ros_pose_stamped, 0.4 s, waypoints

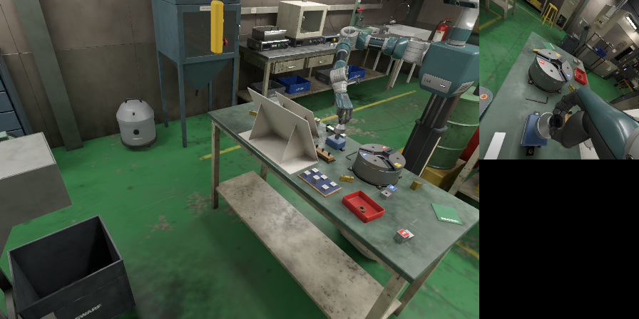R 469 -156 976, -2 0 -100, 26 97 0, 22, tips 15 26 124, 24 62 125, 6 63 125, -10 43 56, -22 42 51. Base. Camera 1586 724 1618, -42 -70 -58, -88 47 6
pose: {position: {x: 0.4689, y: -0.1560, z: 0.9761}, orientation: {x: -0.132, y: -0.991, z: -0.001, w: 0.010}}
gripper: {position: 0.0216}
thumb: {thumb_x: 0.0146, thumb_y: 0.0260, thumb_z: 0.1242}
index: {index_x: 0.0240, index_y: 0.0621, index_z: 0.1251}
middle: {middle_x: 0.0060, middle_y: 0.0631, middle_z: 0.1246}
ring: {ring_x: -0.0102, ring_y: 0.0428, ring_z: 0.0559}
little: {little_x: -0.0219, little_y: 0.0416, little_z: 0.0510}
base: {forward: 0.0000, left: 0.0000, turn_left: 0.000}

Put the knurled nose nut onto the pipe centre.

pose: {position: {x: 0.4691, y: -0.1576, z: 0.9753}, orientation: {x: 0.044, y: -0.999, z: 0.001, w: 0.009}}
gripper: {position: 0.0285}
thumb: {thumb_x: 0.0146, thumb_y: 0.0219, thumb_z: 0.1242}
index: {index_x: 0.0243, index_y: 0.0646, index_z: 0.1252}
middle: {middle_x: 0.0060, middle_y: 0.0670, middle_z: 0.1246}
ring: {ring_x: -0.0103, ring_y: 0.0430, ring_z: 0.0555}
little: {little_x: -0.0215, little_y: 0.0416, little_z: 0.0511}
